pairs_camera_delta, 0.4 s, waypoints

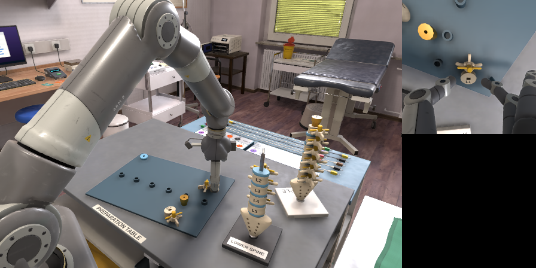R 49 157 994, -1 89 47, 7 -46 88, 56, tips 0 -42 175, 30 121 160, 0 38 178, -30 120 161. Base. Camera 1405, 1 -90 -43

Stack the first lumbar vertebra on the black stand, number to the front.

position x=+0 y=+18 z=+8 rotation rx=+0.1 ry=+0.0 rz=+0.0 grip=-20 thumb thumb_x=+0 thumb_y=+13 thumb_z=+1 index index_x=+0 index_y=+4 index_z=-4 middle middle_x=+0 middle_y=-13 middle_z=+1 ring ring_x=+0 ring_y=+4 ring_z=-3 | base forward=+0 left=+0 turn_left=+0.0
